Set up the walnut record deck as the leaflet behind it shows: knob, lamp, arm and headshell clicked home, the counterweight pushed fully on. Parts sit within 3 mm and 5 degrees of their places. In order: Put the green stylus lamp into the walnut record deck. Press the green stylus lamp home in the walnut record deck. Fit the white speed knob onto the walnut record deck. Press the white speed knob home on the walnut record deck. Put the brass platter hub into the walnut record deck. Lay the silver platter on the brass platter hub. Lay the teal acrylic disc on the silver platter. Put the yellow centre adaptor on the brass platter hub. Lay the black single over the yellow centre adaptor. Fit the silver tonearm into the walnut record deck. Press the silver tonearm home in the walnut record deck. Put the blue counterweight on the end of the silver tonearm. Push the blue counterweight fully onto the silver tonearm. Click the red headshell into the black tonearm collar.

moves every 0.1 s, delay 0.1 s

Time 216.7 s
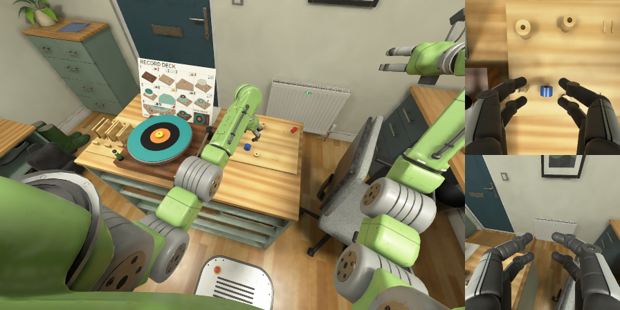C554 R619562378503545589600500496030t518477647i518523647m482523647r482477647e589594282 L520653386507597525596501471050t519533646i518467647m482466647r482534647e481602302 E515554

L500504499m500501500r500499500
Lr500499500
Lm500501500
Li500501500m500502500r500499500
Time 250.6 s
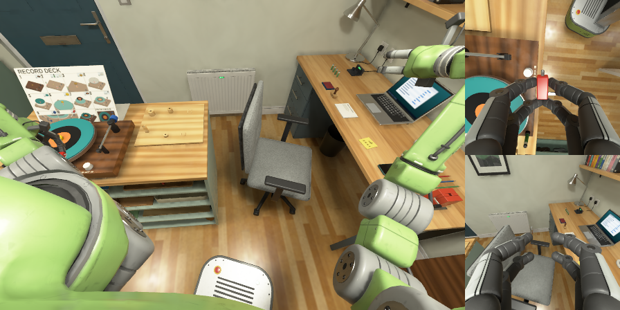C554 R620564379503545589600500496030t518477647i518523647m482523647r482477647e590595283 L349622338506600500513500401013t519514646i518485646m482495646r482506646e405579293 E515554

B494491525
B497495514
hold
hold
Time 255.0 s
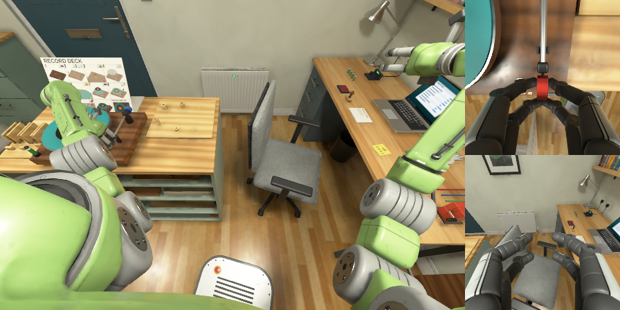C554 R620563379503545589600500496030t518477647i518523647m482523647r482477647e590594283 L368648368500600501600500497013t518514646i518485646m482495646r482506646e416586308 E515554

hold
hold
hold
hold
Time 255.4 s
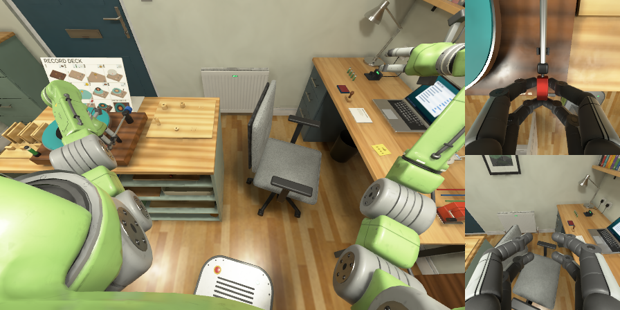C554 R620563379503545589600500496030t518477647i518523647m482523647r482477647e590594283 L368648368499600501600501497013t518514646i518485646m482495646r482506646e416586308 E515554

L501498506
L501498509
L502498510
L502498512
hold
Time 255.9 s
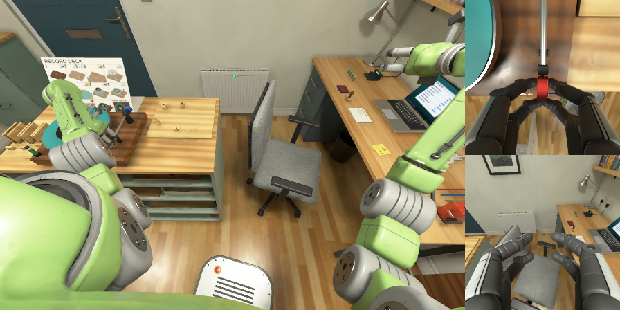C554 R620563379503545589600500496030t518477647i518523647m482523647r482477647e590594283 L367648370499600500600501497013t518514646i518485646m482495646r482506646e415585310 E515554

hold
hold
hold
L501498508502500500500
hold
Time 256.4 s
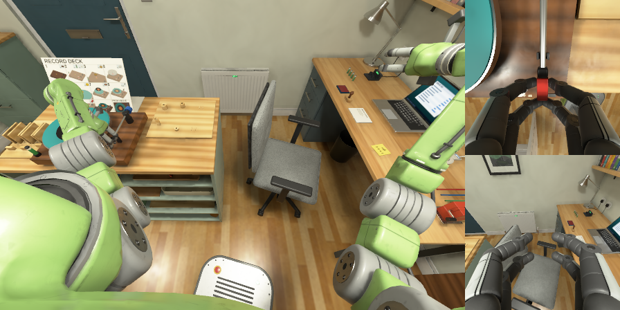C554 R620563379503545589600500496030t518477647i518523647m482523647r482477647e590594283 L367648371499600500600501497013t518514646i518485646m482495646r482506646e415585310 E515554

hold
L501498502t500478489i500531483m500528482r500471482
L501498497t500477489i500532483m500530481r500470481e503506493
L501498497t500493497i500512496m500511495r500489495e502506495
Lt500502500i500499500m500499500r500501500e501503498
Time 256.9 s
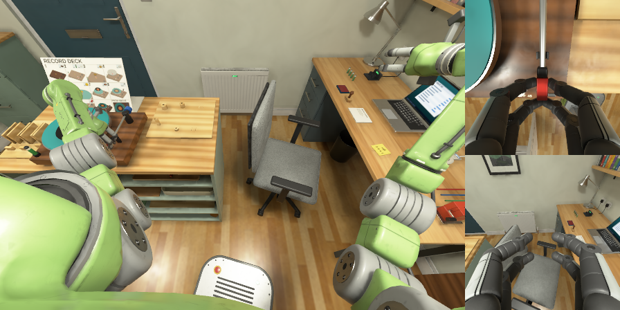C554 R620563379503545589600500496030t518477647i518523647m482523647r482477647e590594282 L368647369499600501600501497012t518513646i518485646m482495645r482505645e416586307 E515554

L502498498t500503500i500499500m500498500r500502500
Lt500503500i500498500m500498500r500503500
Lt500503500i500498500m500498500r500503500
Lt500506500i500495499m500493500r500507500
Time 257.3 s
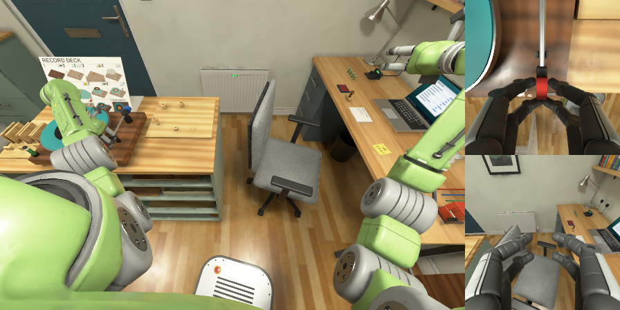C554 R619562378503545589600500496030t518477647i518523647m482523647r482477647e590593282 L368647369499600502600501497019t518517646i518482647m482493646r482508646e416586307 E515554

Li500493499m500484500r500512500
Lt500503500i500495500m500483500r500511501
Li500499501m500486501
Li500502501m500496501
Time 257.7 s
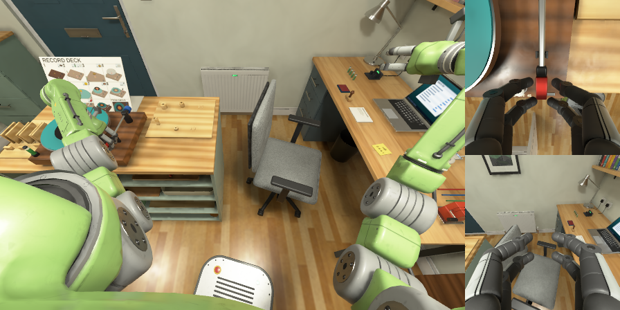C554 R619562378503545589600500496030t518477647i518523647m482523647r482477647e590593282 L368647369499600502600501497029t518522646i518476646m482478646r482519646e416586306 E515554

Lm500501500
Lm500503500
hold
hold
L500488499
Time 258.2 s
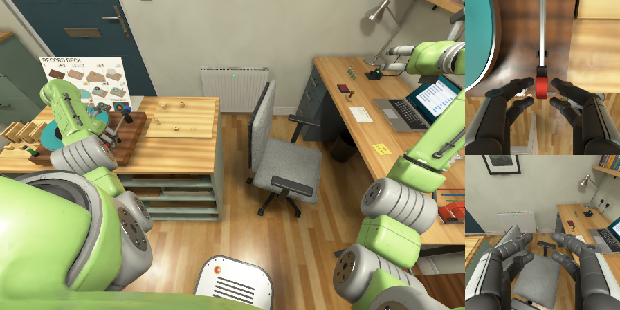C554 R619562378503545589600500496030t518477647i518523647m482523647r482477647e590593282 L368647369499600502600501497027t518522646i518478647m482478646r482521647e416586306 E515554

L500475498t500503500i500497499m500497500r500504500
L500466496t500509500i500491499m500492500r500510500
L501463494i500491500m500492500r500509500
L501461492
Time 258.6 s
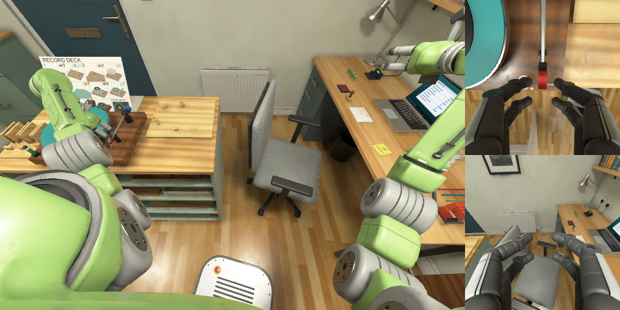C554 R619562378503545589600500496030t518477647i518523647m482523647r482477647e590593282 L368634368499600502600501497041t518529646i518472646m482472646r482528647e416579306 E515554

L501461489
L501467489i500499500
L501474491
L501485494
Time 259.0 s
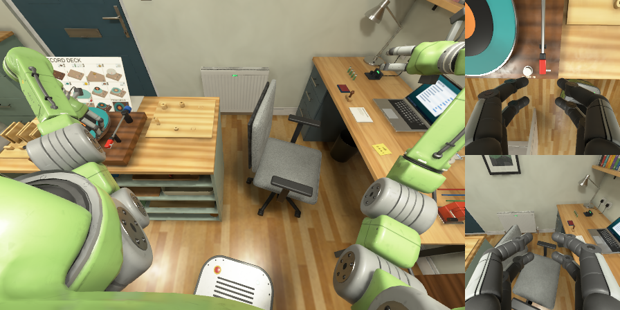C554 R619562378503545589600500496030t518477647i518523647m482523647r482477647e590593282 L368620364499600502600501497045t518531646i518469647m482470646r482530647e416573304 E515554

hold
hold
L500499499
hold
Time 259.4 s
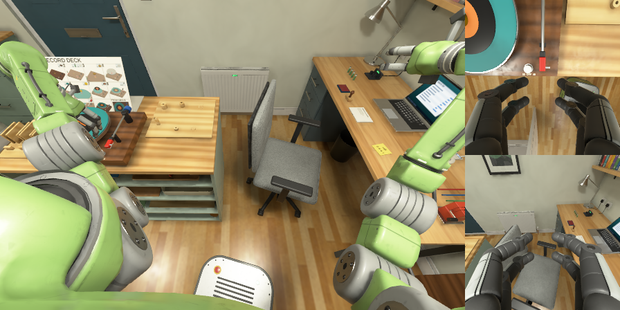C554 R619562378503545589600500496030t518477647i518523647m482523647r482477647e590593282 L368619364499600502600501497045t518531646i518469647m482470646r482530647e416573304 E515554

hold
hold
hold
hold
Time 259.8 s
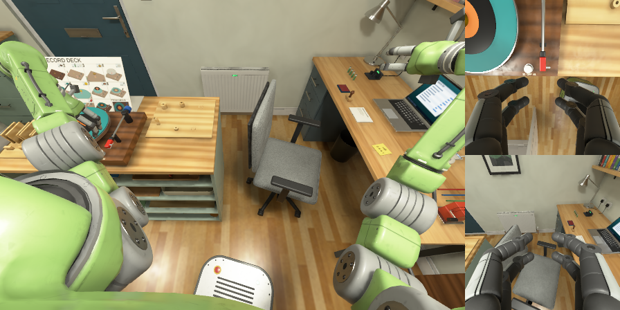C554 R619562378503545589600500496030t518477647i518523647m482523647r482477647e590593282 L367619364499600502600501497045t518531646i518469647m482470646r482530647e416573304 E515554

hold
hold
hold
hold
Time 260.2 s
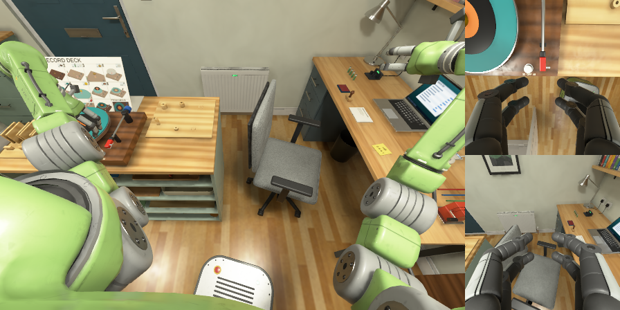C554 R619562378503545589600500496030t518477647i518523647m482523647r482477647e590593282 L368619364499600502600501497045t518531646i518469647m482470646r482530647e416573304 E515554

done
